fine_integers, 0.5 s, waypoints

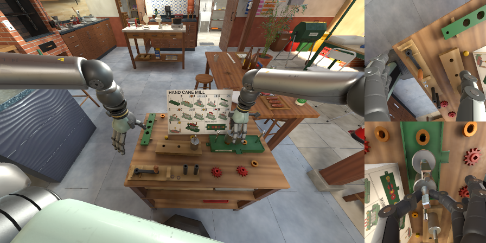R 626 -164 155, -4 1 -100, -97 -26 4, 8, tips 0 -13 143, 23 78 145, 0 13 145, -23 79 145. L 413 315 222, 0 -1 -100, 94 -35 1, 126, tips 0 76 145, 23 -74 147, 0 -74 147, -23 -74 147. Base. Camera 135 18 679, 68 15 -72, 22 -98 0
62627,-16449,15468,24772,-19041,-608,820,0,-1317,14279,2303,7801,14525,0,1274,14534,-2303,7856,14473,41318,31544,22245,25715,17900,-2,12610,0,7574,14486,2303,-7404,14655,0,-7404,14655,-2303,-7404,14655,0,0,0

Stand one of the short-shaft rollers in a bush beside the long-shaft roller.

62616,-16460,13754,24790,-19061,-556,0,0,2164,11850,2303,7791,14532,0,-3825,9936,-2303,7904,14469,41348,31564,22226,25774,17847,21,12610,0,7574,14486,2303,-7404,14655,0,-7404,14655,-2303,-7404,14655,-14,-23,-3
